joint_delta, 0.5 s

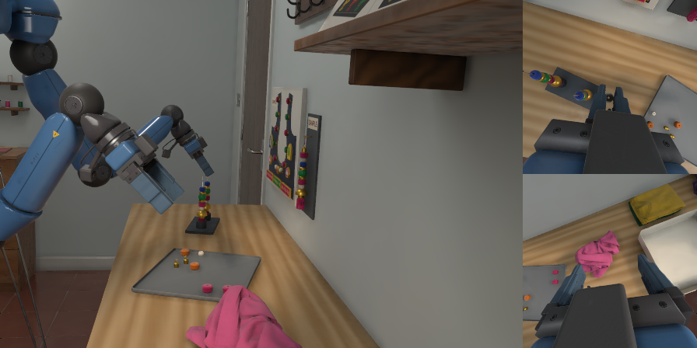R joints 3 10 138 2 -103 -1, 536 -230 316, 70 0 -71, 0 -100 0, 94. L joints 49 22 105 18 -96 -26, 499 586 231, 55 15 -82, 27 -96 0, 16. Torso joints 711. Camera 720 -1113 515, -2 99 -16, 100 3 5

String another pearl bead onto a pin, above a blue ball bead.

R501500499500500500500 L565547430526507450484
